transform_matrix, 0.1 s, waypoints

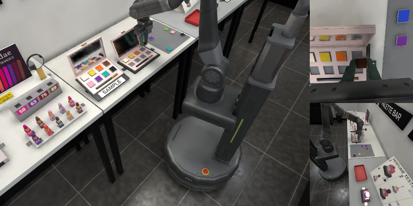R 501 -57 919, 0 -1 -100, -18 -98 1, 28. Camera -49 921 1708, 28 -58 -77, -89 -45 1
matrix: 0.984 -0.181 -0.002 0.501 -0.181 -0.983 -0.007 -0.057 0.000 0.007 -1.000 0.919; gripper: 0.028

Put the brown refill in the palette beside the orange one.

matrix: 0.971 -0.237 -0.003 0.508 -0.237 -0.971 0.000 -0.047 -0.003 0.001 -1.000 0.905; gripper: 0.026
